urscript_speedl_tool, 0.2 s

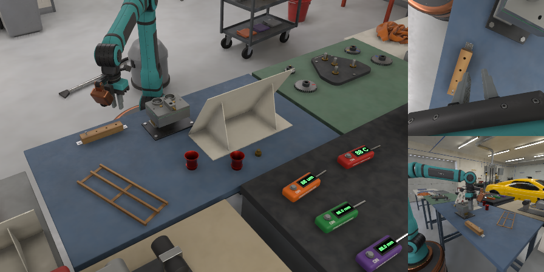R -355 886 1316, 2 100 0, 92 -1 -38, 22. Base. Camera 1030, 0 62 78, 100 0 0

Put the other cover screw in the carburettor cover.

speedl(in_tool([-0.143, -0.221, 0.089, 0.02, 0.01, -1.49]), a=5)
rq_move(197)
set_base([0.000, 0.000, 0.00])
